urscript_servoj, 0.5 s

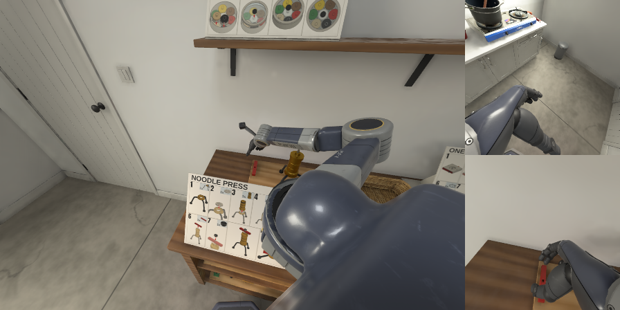R joints 89 95 -112 85 57 -41 99, 467 -599 173, 35 11 -93, 30 -95 0, 49, tips 15 15 124, 23 79 125, 6 79 126, -10 40 66, -21 39 60. L joints 99 85 -41 110 81 -106 107, 366 458 433, 61 -37 -70, -10 -91 40, 96, tips 15 12 123, 21 -106 124, 4 -106 125, -13 -107 122, -28 -104 102. Torso joints 598. Base. Head -47 40. Camera 90 -62 689, 52 -56 -65, -73 -69 0
servoj([1.5513, 1.6627, -1.9593, 1.4883, 0.9896, -0.7233, 1.7210]) # right
rq_move(125) # right
set_thumb([0.015, 0.015, 0.124]) # right
set_index([0.023, 0.079, 0.125]) # right
set_middle([0.006, 0.079, 0.126]) # right
set_ring([-0.010, 0.040, 0.066]) # right
set_little([-0.021, 0.039, 0.060]) # right
servoj([1.7244, 1.4842, -0.7135, 1.9165, 1.4160, -1.8522, 1.8658]) # left
rq_move(0) # left
set_thumb([0.015, 0.012, 0.123]) # left
set_index([0.021, -0.106, 0.124]) # left
set_middle([0.004, -0.106, 0.125]) # left
set_ring([-0.013, -0.107, 0.122]) # left
set_little([-0.028, -0.104, 0.102]) # left
set_torso([0.598])
set_base([0.000, 0.000, 0.0000])
set_head([-0.8142, 0.7001])

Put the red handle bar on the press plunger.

servoj([1.3546, 1.5663, -2.0257, 1.3043, 0.9254, -1.0301, 2.0093]) # right
rq_move(126) # right
set_thumb([0.015, 0.015, 0.125]) # right
set_index([0.024, 0.079, 0.126]) # right
set_little([-0.021, 0.040, 0.059]) # right
servoj([1.7257, 1.4824, -0.7137, 1.9181, 1.4156, -1.8518, 1.8653]) # left
set_base([0.000, 0.000, 0.0002])
set_head([-0.8126, 0.7001])
